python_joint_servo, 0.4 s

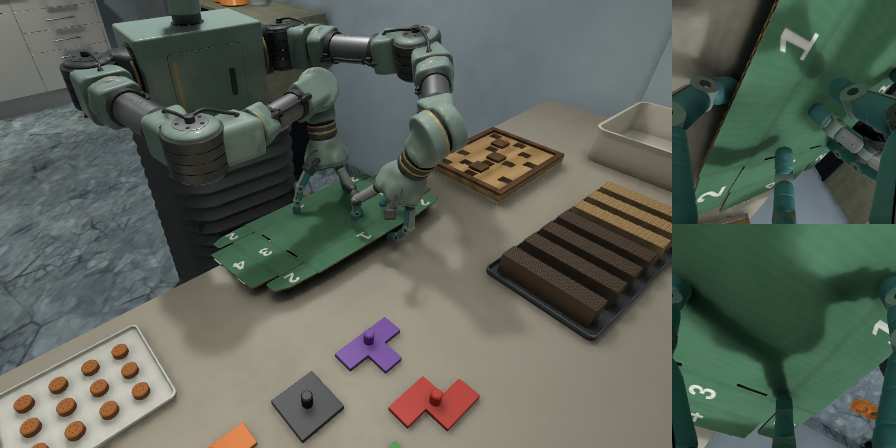R joints 87 -6 -89 105 -142 116 66, 381 128 834, 20 2 -98, -98 -8 -20, 142, tips 0 -82 147, 71 42 147, -72 42 147. L joints 98 23 -106 69 -96 116 -111, 511 144 861, -41 -10 -90, -36 -89 27, 76, tips 0 46 147, 40 -23 147, -40 -23 147. Torso joints 250. Base. Camera 1007 -314 1364, -64 46 -61, 59 81 -1
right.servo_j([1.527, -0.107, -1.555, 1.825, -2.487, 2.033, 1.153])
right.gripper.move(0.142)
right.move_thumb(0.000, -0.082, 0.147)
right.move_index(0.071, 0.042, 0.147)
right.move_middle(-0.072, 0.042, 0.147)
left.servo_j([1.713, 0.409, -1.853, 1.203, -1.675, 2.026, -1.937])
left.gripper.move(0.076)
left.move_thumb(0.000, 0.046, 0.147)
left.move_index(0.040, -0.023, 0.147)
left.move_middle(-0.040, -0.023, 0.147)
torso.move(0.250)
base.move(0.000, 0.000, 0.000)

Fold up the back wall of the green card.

right.servo_j([1.488, -0.099, -1.507, 1.668, -2.329, 2.024, 1.002])
right.gripper.move(0.133)
right.move_thumb(0.000, -0.077, 0.148)
right.move_index(0.066, 0.042, 0.148)
right.move_middle(-0.071, 0.042, 0.147)
left.servo_j([1.752, 0.484, -1.806, 1.401, -1.659, 2.012, -1.795])
left.gripper.move(0.069)
